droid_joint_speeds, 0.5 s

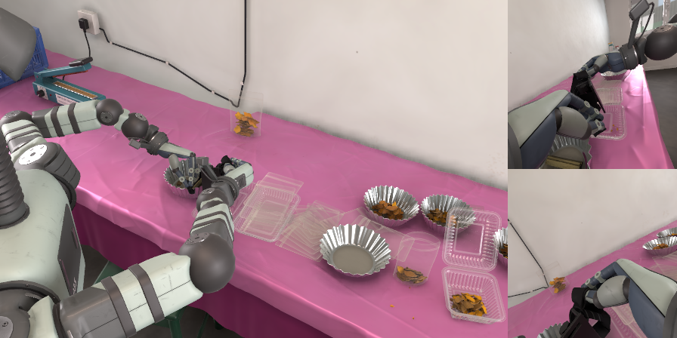R joints 98 -13 64 78 -6 29 11, 471 336 142, -12 96 -25, 99 13 4, 0, tips 13 31 105, 18 41 105, 2 39 106, -10 38 103. L joints 109 119 77 127 42 -19 -65, 362 349 88, 15 -61 -78, -98 2 -20, 0, tips 13 -32 104, 19 -43 106, 3 -41 105, -11 -42 102. Torso joints 564. Camera 308 -646 843, 18 79 -59, 98 -21 1

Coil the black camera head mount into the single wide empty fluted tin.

[0.00, 0.00, 0.00, 0.00, 0.00, 0.00, 0.00, 1.00, 0.000, 0.000, 0.000, 0.000, 0.000, 0.000, 0.000, 0.000, 0.000, 0.000, 0.000, 0.000, 0.00, 0.00, 0.00, 0.00, 0.00, 0.00, 0.00, 0.69, -0.003, 0.044, 0.011, 0.000, -0.034, 0.004, 0.000, -0.025, 0.002, 0.002, -0.019, -0.001, 0.000]
